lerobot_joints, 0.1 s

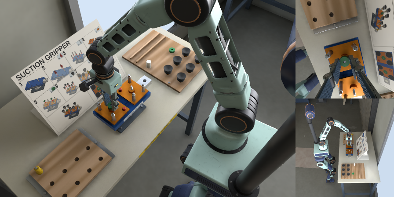R joints -9 24 -1 116 0 39 -73, 453 60 942, 0 0 -100, 99 -15 0, 27. Torso joints 383. Base. Camera 43 483 1794, 29 -50 -82, -86 -51 0
{"j1.pos": -8.8, "j2.pos": 24.3, "j3.pos": -0.8, "j4.pos": 116.5, "j5.pos": 0.3, "j6.pos": 39.3, "j7.pos": -73.3, "grip.pos": 19, "t1.pos": 382.8, "forward.pos": 0.0, "left.pos": 0.0, "turn_left.pos": 0.0}

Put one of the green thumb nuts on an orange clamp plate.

{"j1.pos": -10.3, "j2.pos": 24.4, "j3.pos": -2.6, "j4.pos": 116.9, "j5.pos": 1.7, "j6.pos": 38.4, "j7.pos": -66.2, "grip.pos": 0, "t1.pos": 382.8, "forward.pos": -0.2, "left.pos": 0.1, "turn_left.pos": 0.0}
